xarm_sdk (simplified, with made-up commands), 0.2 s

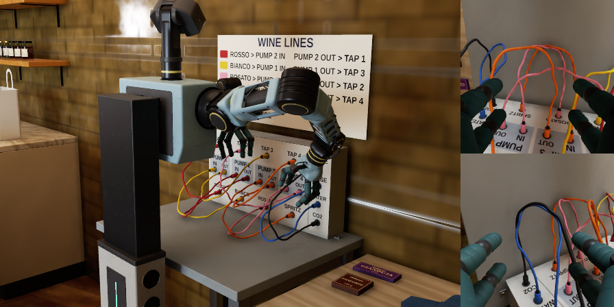R 292 -290 211, -1 55 -84, 1 84 55, 70, tips 18 -44 132, 19 43 131, -19 43 131, -19 -43 132. L 293 -34 289, 0 -17 -98, -6 98 -17, 71, tips 19 44 132, 19 -43 132, -19 -42 131, -19 43 131. Base. Camera -905 -1302 663, 66 72 -21, 74 -68 1
right.set_servo_cartesian([291.7, -290.2, 211.2, 147.0, -1.0, 179.9])
right.set_gripper_position(536)
right.move_thumb(18.3, -43.8, 131.6)
right.move_index(18.6, 42.8, 131.4)
right.move_middle(-18.6, 42.7, 131.3)
right.move_ring(-18.6, -42.8, 131.7)
left.set_servo_cartesian([292.5, -33.6, 289.0, -170.0, -0.6, -176.5])
left.set_gripper_position(539)
left.move_thumb(18.7, 44.0, 131.5)
left.move_index(18.6, -43.0, 131.6)
left.move_middle(-18.6, -42.5, 131.2)
left.move_ring(-18.6, 42.8, 131.1)
base.move(0.0, 0.0, 0.0)

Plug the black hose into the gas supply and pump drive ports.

right.set_servo_cartesian([261.8, -290.8, 209.5, 155.5, -5.8, 179.2])
right.set_gripper_position(850)
right.move_thumb(18.3, -66.0, 131.4)
right.move_index(18.6, 65.7, 131.2)
right.move_middle(-18.6, 65.6, 131.1)
right.move_ring(-18.6, -65.9, 131.2)
left.set_servo_cartesian([262.7, 33.0, 282.5, -177.5, -5.5, -173.9])
left.set_gripper_position(850)
left.move_thumb(18.7, 66.2, 131.3)
left.move_index(18.6, -65.8, 131.4)
left.move_middle(-18.6, -66.3, 131.1)
left.move_ring(-18.6, 65.7, 130.9)
